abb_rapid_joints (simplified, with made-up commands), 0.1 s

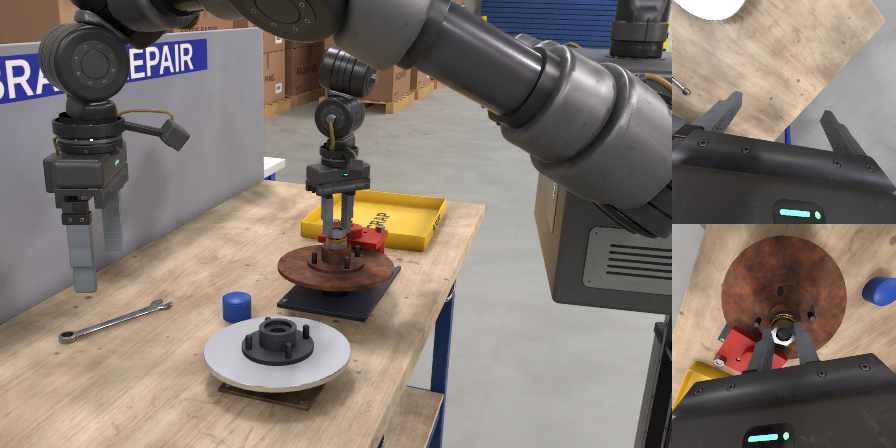R joints 116 32 -126 117 -61 10 -144, 473 -250 141, 0 0 -100, 71 70 0, 29. L joints 123 23 -131 72 -74 37 149, 619 313 271, 0 0 -100, -27 96 0, 110. Torso joints 733. Base. Camera 234 946 544, 19 -93 -31, -98 -21 3
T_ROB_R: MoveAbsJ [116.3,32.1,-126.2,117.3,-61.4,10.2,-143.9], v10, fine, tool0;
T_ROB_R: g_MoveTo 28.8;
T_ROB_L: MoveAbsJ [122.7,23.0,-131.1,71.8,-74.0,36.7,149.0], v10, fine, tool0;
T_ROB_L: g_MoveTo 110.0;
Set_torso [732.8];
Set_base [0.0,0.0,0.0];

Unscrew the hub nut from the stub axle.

T_ROB_R: MoveAbsJ [117.3,31.4,-128.2,117.4,-59.5,10.4,-166.3], v80, fine, tool0;
T_ROB_R: g_MoveTo 39.9;
T_ROB_L: MoveAbsJ [122.7,22.8,-131.2,71.5,-74.0,37.0,148.8], v20, fine, tool0;
Set_torso [731.5];
Set_base [0.1,0.0,0.0];
